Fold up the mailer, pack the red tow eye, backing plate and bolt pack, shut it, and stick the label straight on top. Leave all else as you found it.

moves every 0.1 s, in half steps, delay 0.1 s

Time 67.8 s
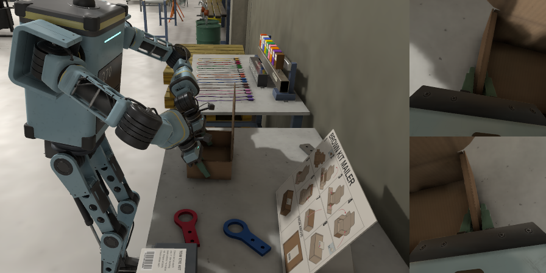C528 R504675511551586496494500400022e458593447 L507675573550587497494500400023e467598645

hold
R497500500500500500531 L497502500
R490490500501500502500 L493492501
R480472498 L490476500
R470432498499502506500 L486456501500500500500
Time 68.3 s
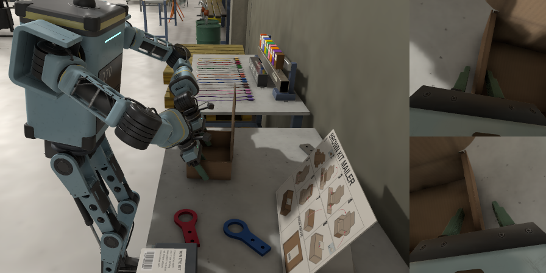C528 R502673512550587497494500400066e458593446 L506674573550587497494500400036e467598645

R463400498501504512500e506444472 L480444503501500502500
R461392482503510520500e501432466 L478440504502500506500
R464404457504520528500e490436457 L478442504500502510500
R476440420504540525500e468456443 L478440504500502513500
R485480387505560516500e451480434 L475444507501500514500
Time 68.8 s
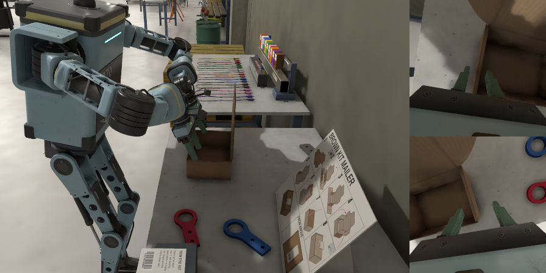C528 R493648505535593495482501402066e457579437 L500658574545589497493500400036e468591650

R492500369504568512500e439490431 L470450513503500513500
R493506368506568511500e435492437 L463460524503500513500
R494506370506568508500e434490442 L457470533500500510500
R494508372506568508500e435492449 L451484541
R494508375508568507500e435492457 L452490543
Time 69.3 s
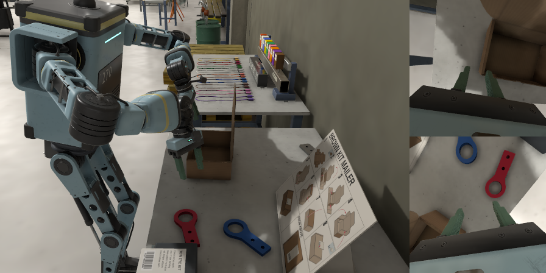C528 R490649470517597483427501432066e440575419 L490647580535593497493500400036e467584657

R495516380507566505500e443494466 L452494543
R495546400507554505500e461506480 L452498543501500502500
R498574426505540503500 L454498541
R499576460501520502500 L463498534
R500558487 L476498524
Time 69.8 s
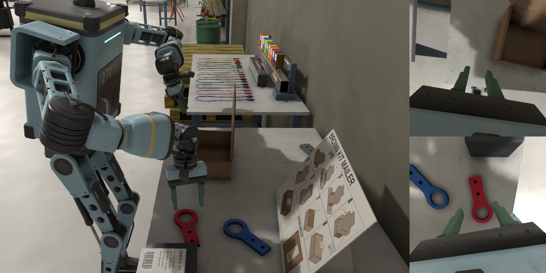C528 R489662443504599483403500477066e428577412 L477645592535594498493500400036e456582670

R500532500499500498500 L487500513
hold
R501500502500500500500
hold
hold
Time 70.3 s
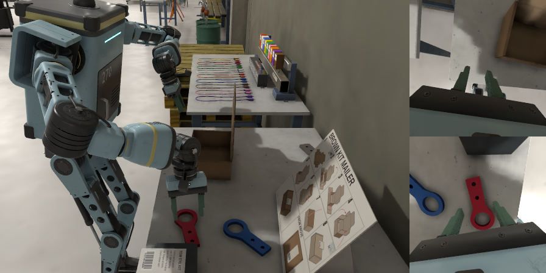C528 R489666443504598483403500477066e429579413 L475644594535594498493500400036e454581672

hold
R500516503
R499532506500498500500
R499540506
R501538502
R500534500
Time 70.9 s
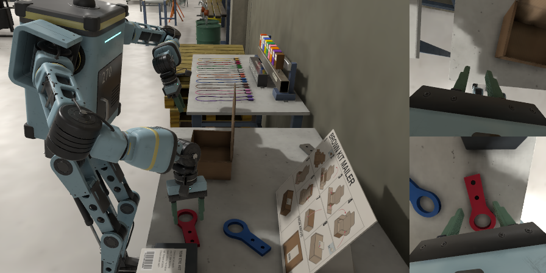C528 R489672444504598483403500476066e430582414 L475645594535594498493500400036e454582672

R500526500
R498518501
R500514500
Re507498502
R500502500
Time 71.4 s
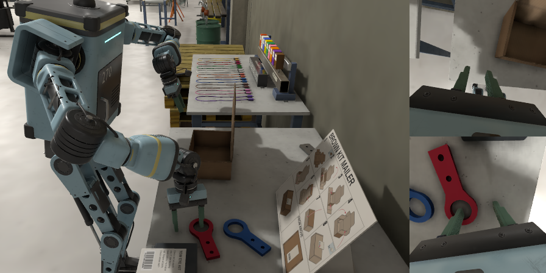C528 R489678444504598483403500476066e431585416 L475644594535594498493500400036e454581672

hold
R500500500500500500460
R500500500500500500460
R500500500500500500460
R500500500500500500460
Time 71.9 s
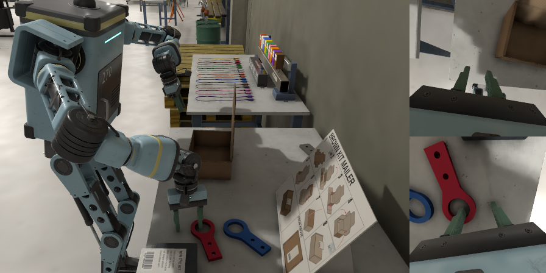C528 R489679444504598483403500476051e432584416 L475644594535594498493500400036e455582672

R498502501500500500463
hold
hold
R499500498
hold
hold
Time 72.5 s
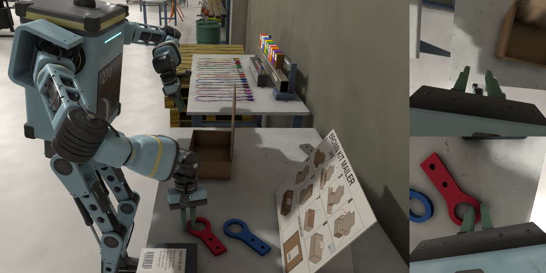C528 R489678444505598483403500476014e432584416 L475645594535594498493500400036e455582672

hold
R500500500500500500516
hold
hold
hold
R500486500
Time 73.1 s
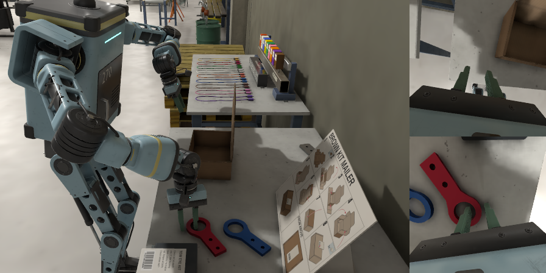C528 R489678444505598483403500476030e432584416 L475645594535594498493500400036e455582672

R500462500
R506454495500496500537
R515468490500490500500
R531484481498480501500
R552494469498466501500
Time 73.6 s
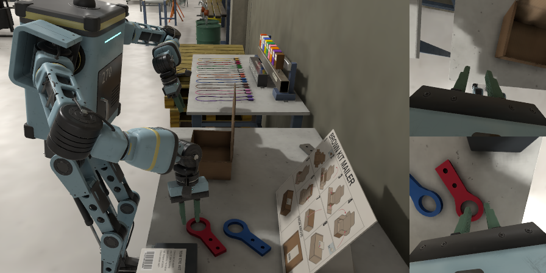C528 R491670442505598483405500470030e430581414 L475644594535594498493500400036e455582672

R555500467500462500500
R541500475500470500500
R526498485500482500500
R511500494500492500500
R502500499
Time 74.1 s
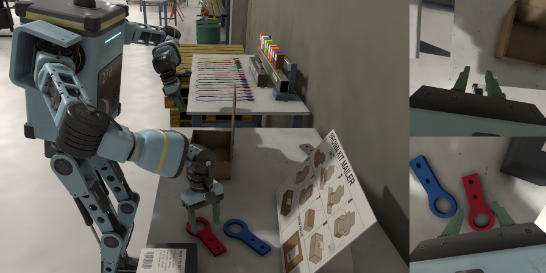C528 R502670435509598485415500447067e434581416 L475645594535594498493500400036e455582672

hold
hold
R503520500500498500500e508502507
R506538501502496499500
R507536502
R503526500
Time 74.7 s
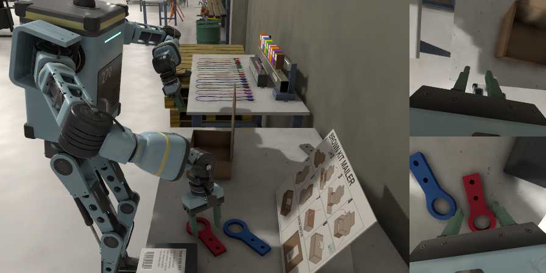C528 R502674436510598486416500445067e435582418 L475644594535594498493500400036e454581672

R500516500
R500510500
R500506500
hold
hold
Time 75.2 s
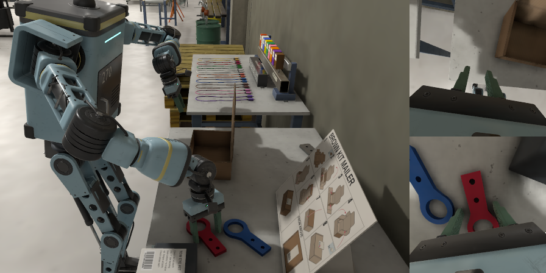C528 R503679436510599486416500445067e436584419 L475645594535594498493500400036e454582672

R500500500500500500460
R500500500500500500460
R500500500500500500460
R500500500500500500460
R500500500500500500490
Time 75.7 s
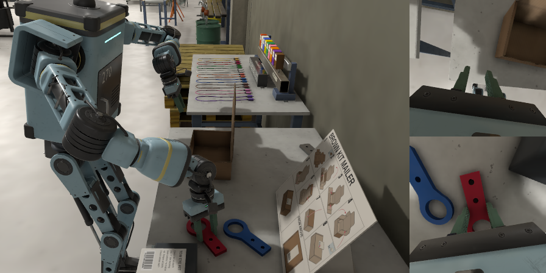C528 R503679436510599486416500445038e436584419 L475645594535594498493500400036e455582672

R500500500500500500490
R500500500500500500490
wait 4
R500474500
R498444501
R503406500
R499384508e483448478
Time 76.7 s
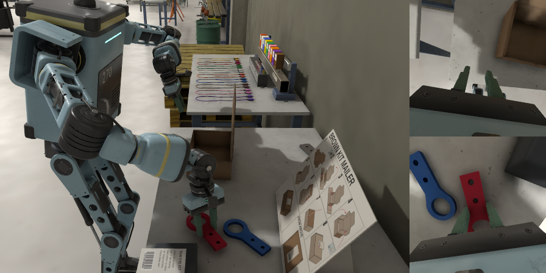C528 R503671436510599486416500445038e435582417 L475644594535594498493500400036e455582672

R492384532500506500500e490452485
R486404560500512500500e502468496
R478444588500516500500e520488510
R474472609500520500500e537500522
R471490619500524500500e549510533
